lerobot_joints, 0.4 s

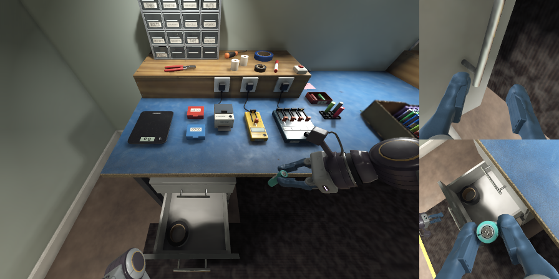R joints 144 57 72 102 61 -47 89, 390 -182 615, 24 65 -72, 94 -35 -1, 17. L joints 45 9 34 109 25 105 81, 134 121 102, 69 1 -72, -72 -1 -69, 36. Torso joints 205. Base. Head 0 50. Camera 237 0 933, 64 0 -77, 0 -100 0
{"right_j1.pos": 143.5, "right_j2.pos": 57.1, "right_j3.pos": 71.8, "right_j4.pos": 101.5, "right_j5.pos": 61.2, "right_j6.pos": -47.1, "right_j7.pos": 89.3, "right_grip.pos": 23, "left_j1.pos": 44.7, "left_j2.pos": 9.0, "left_j3.pos": 33.8, "left_j4.pos": 109.3, "left_j5.pos": 25.3, "left_j6.pos": 105.2, "left_j7.pos": 81.1, "left_grip.pos": 50, "t1.pos": 205.3, "forward.pos": 0.0, "left.pos": 0.0, "turn_left.pos": 0.0, "pan.pos": 0.0, "tilt.pos": 50.0}

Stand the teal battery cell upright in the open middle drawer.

{"right_j1.pos": 133.6, "right_j2.pos": 55.5, "right_j3.pos": 75.5, "right_j4.pos": 124.1, "right_j5.pos": 48.5, "right_j6.pos": -22.4, "right_j7.pos": 114.7, "right_grip.pos": 0, "left_j1.pos": 44.7, "left_j2.pos": 8.9, "left_j3.pos": 33.8, "left_j4.pos": 109.3, "left_j5.pos": 25.3, "left_j6.pos": 105.2, "left_j7.pos": 81.2, "left_grip.pos": 50, "t1.pos": 205.4, "forward.pos": 0.0, "left.pos": -0.2, "turn_left.pos": 0.0, "pan.pos": 0.1, "tilt.pos": 49.9}
